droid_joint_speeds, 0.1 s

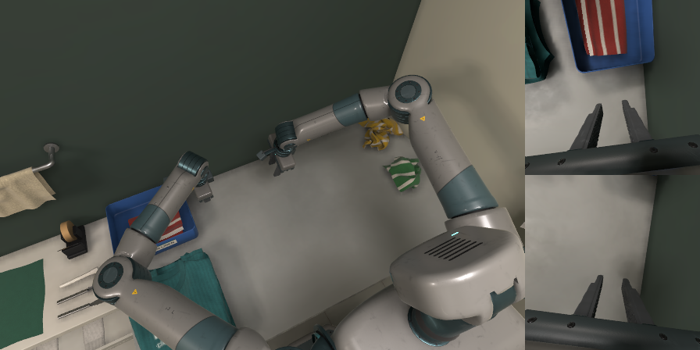R joints 109 14 -124 89 -89 54 -11, 722 -46 192, 32 2 -95, 95 -5 32, 39. L joints 79 39 -77 93 -110 83 -38, 731 230 192, 30 -5 -95, 95 0 30, 40. Torso joints 773. Base. Camera 54 279 1119, 56 -23 -79, -42 -91 -4

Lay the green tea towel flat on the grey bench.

[0.06, 0.13, -0.10, 0.40, -0.39, 0.26, 0.96, 0.70, 0.00, 0.00, 0.00, -0.01, 0.00, 0.00, 0.00, 0.69, 0.000, 0.000, 0.000, 0.00]
